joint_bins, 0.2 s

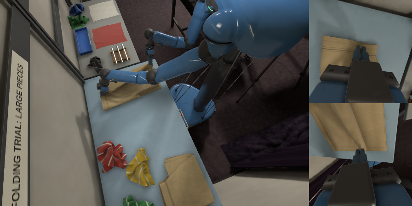R joints -10 1 115 26 -111 -4, 413 -64 871, -3 42 -91, 40 -83 -39, 2. L joints -2 41 50 -13 -69 30, 750 234 849, 39 19 -90, 43 -90 0, 6. Torso joints 667. Base. Camera 259 707 1826, 8 -40 -91, -99 -11 -4

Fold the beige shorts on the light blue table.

128 131 115 122 129 121 0 127 130 119 126 136 132 16 128 128 128 128
